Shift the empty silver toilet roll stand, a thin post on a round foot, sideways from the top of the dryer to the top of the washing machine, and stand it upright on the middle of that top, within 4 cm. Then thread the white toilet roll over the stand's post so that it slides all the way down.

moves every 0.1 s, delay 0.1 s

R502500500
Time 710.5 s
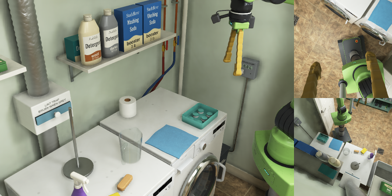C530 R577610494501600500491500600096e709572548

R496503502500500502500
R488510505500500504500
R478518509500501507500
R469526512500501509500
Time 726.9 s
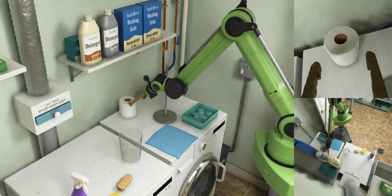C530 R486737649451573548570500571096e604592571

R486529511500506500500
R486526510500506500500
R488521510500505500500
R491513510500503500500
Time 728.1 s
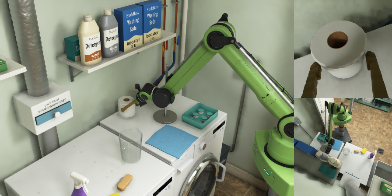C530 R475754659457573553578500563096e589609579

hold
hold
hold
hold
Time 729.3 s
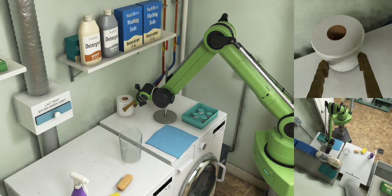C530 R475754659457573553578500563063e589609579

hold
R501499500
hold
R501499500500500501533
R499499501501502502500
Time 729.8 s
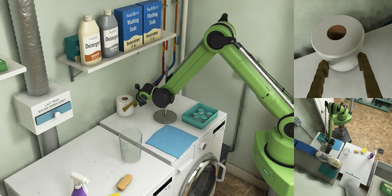C530 R474754659457573553578500563063e589609579

R497499502503505503500
R496499502504506503500
R497498503505506503500
R498498503505506503500
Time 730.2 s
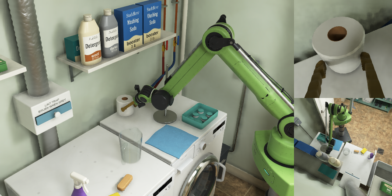C530 R473754659458570558581501559079e586610578

R497499502504505503500
R498499501503503502500
hold
hold
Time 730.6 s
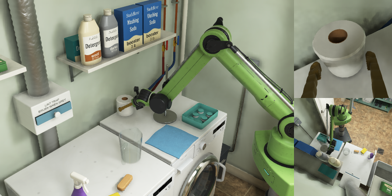C530 R472754660459564565585501553096e584613577

R499499503
R498499505499501499500
R497499506
R498498506500500500500
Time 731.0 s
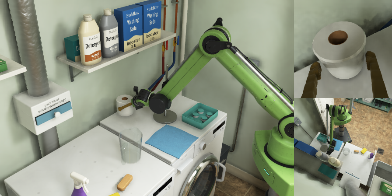C530 R471754661460565565585500552096e583613577

R499498504
hold
hold
R501499500500500500470
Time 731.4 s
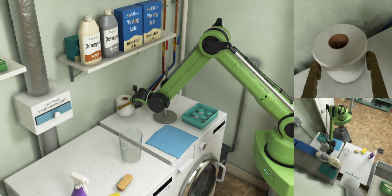C530 R470754663460565565585500552096e583614578

hold
hold
hold
hold
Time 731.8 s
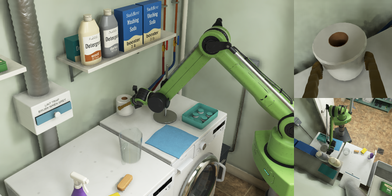C530 R470754663460565565585500552086e583614577

hold
hold
hold
hold
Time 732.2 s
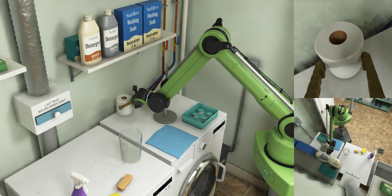C530 R470753663460565565585500552076e583614577

hold
hold
hold
R502491498500499500493
R503482496500499500504
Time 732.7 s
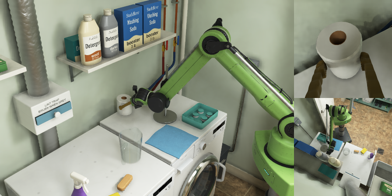C530 R470753663460565565585500552072e583614577

R504478495
R503481497
R502489499
R502495500501500501504
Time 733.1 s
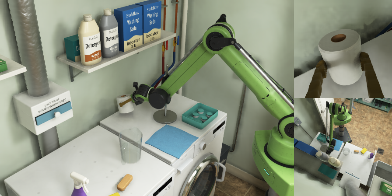C530 R471746661460565565585500553071e587608575

hold
R501499500500500500500
hold
hold
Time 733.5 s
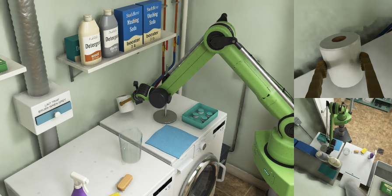C530 R471745661460564565585500553071e587608575

R506499491
R512500483
R515499478
R515501478
R514503478
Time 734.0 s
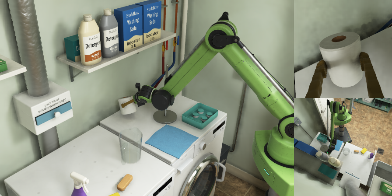C530 R475745655459564565585500553071e589605572

R513505479
R511506483
R509507486
R508508488
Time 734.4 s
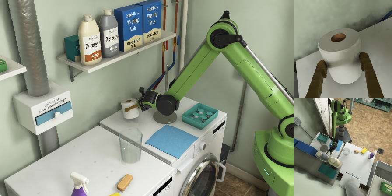C530 R480748646459564565585500553071e589603569

R507510489
R507510490
R507508491
R505504495
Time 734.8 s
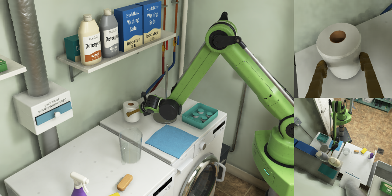C530 R483752641459564565585500553070e587605568

R503501498500500500526
R501500500
hold
hold
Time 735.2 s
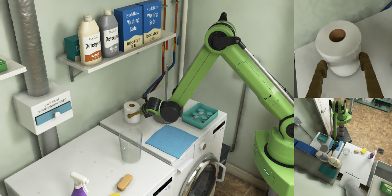C530 R484754639459564565585500553071e587605567

hold
hold
hold
hold
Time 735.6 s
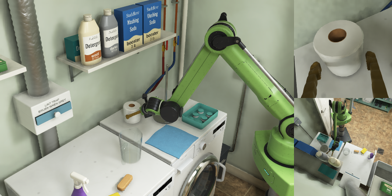C530 R484754639460564565585500553096e587605567

hold
hold
R499499501500505500500
R497499502500510500500
R495499501500512500500
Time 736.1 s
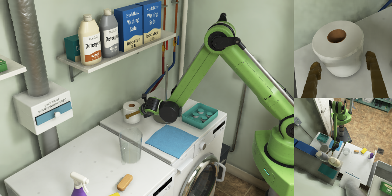C530 R484754640463564567587500548096e586605567

R496499502500513500500
R496499502500513500500
R496499501500511500500
R498499500500507500500
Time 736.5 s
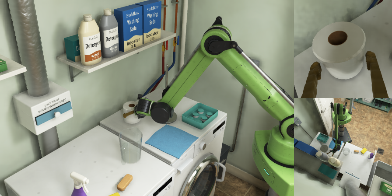C530 R481754640476564573595500531096e582609564

hold
hold
hold
R501498504
R500498507500499501500
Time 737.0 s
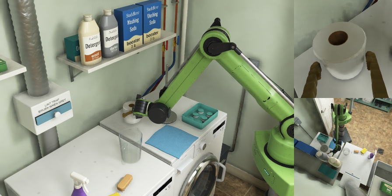C530 R481754640479564574596500527096e581610564

R499498508
R499499507
R500499505
hold
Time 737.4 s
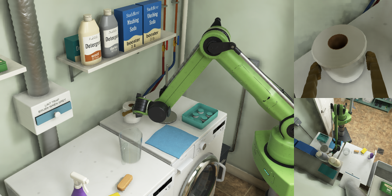C530 R480753643478564573596500528096e581610565

hold
R501499500500500500464
hold
hold
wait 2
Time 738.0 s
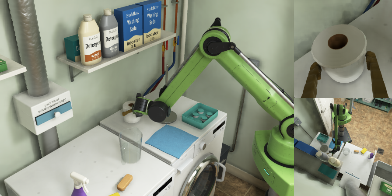C530 R481753644478564573596500528096e581610565

hold
hold
hold
R501499500
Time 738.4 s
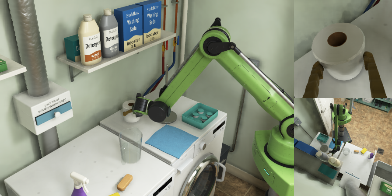C530 R481753643478564573596500528083e581610565

hold
hold
hold
hold
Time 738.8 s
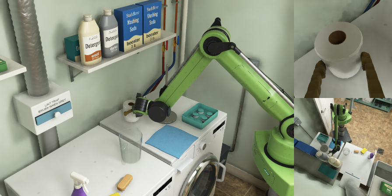C530 R481753643478564573596500528075e581610565

hold
hold
R501490498
R501481496500501500500
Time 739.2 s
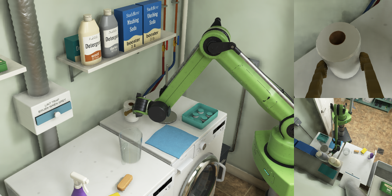C530 R481753643478564573596500528070e581610565

R502478495
R502481496
R502488498
hold
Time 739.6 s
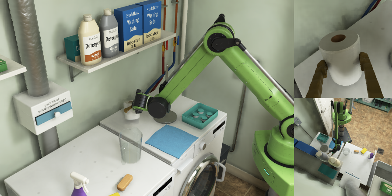C530 R481746641479565573596500527069e585605563

hold
hold
R505500493500498500500
R510502486500497500500
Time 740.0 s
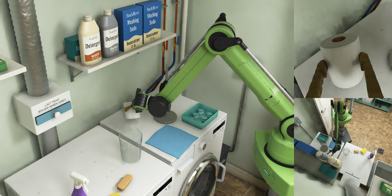C530 R481745641479564574596500527069e586604562

R513503481500496500500
R512504481499496499500
R512506482499497499500
R511507484500497500500
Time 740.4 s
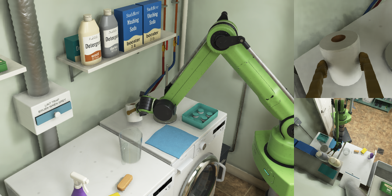C530 R485746634475564572594500533068e587602560

R509509487500497500500
R508510489499498500500
R508510490499498500500
R507510491500498500500
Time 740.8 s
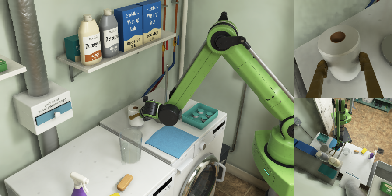C530 R489751628472564571593500537068e586602558

R504506494
R502502498499499500520
hold
hold
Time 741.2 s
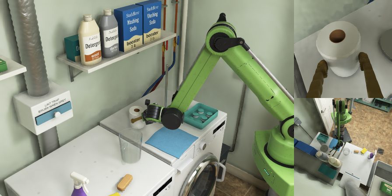C530 R491753625470564571592500539067e585603558

hold
hold
hold
hold
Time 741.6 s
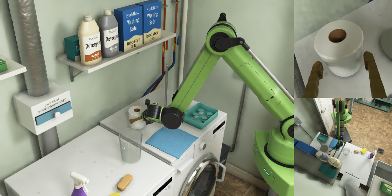C530 R491754625470564570592500539088e585603558

hold
R501491499495501498500
R501482498490501495500
R503476497487500494500
R503474497485500494500
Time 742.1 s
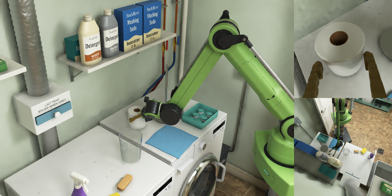C530 R491750625473570566592500538088e590599558

R503474498484500494500
R503475499484500494466
R504482505484500494500
R505489512484500494500
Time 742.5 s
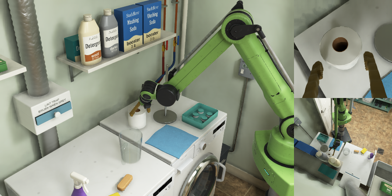C530 R492739624481586547592499538088e601590558

R507497520485500494500
R508503524485500495500
R507505523487500495500
R507504520490500496500
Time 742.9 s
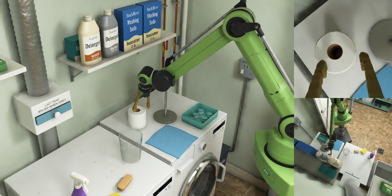C530 R494738631490596526592500538066e603591566

R504501511494500498500
hold
R501499500
hold
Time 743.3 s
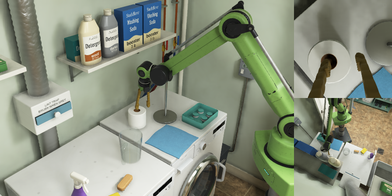C530 R496739636494599516592500538054e602594571

R502500501
R501505501
R500510501501499500500
R499513502
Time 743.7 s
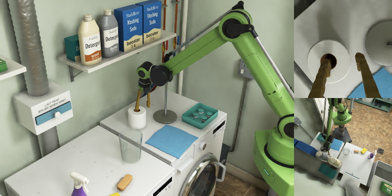C530 R496740636493598516592500538054e602594572

R500513502
R500513503
R500513502
R500512502
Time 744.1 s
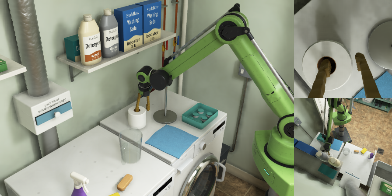C530 R495746637493598517592499539054e599597573

R500511503
R501507502
hold
hold
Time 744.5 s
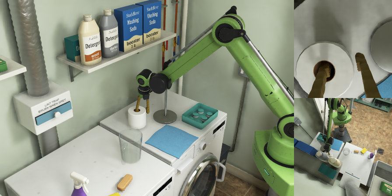C530 R495751638493598517592499539054e596600575

R501498500500500500468
hold
hold
hold
hold
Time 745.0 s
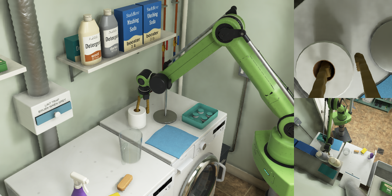C530 R495751638493598517592499539048e596600575

hold
hold
hold
hold
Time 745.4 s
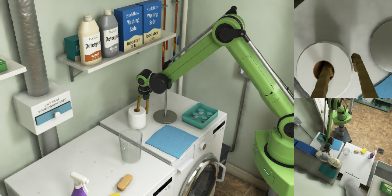C530 R495751638493598517592500539037e596600575

hold
hold
hold
hold
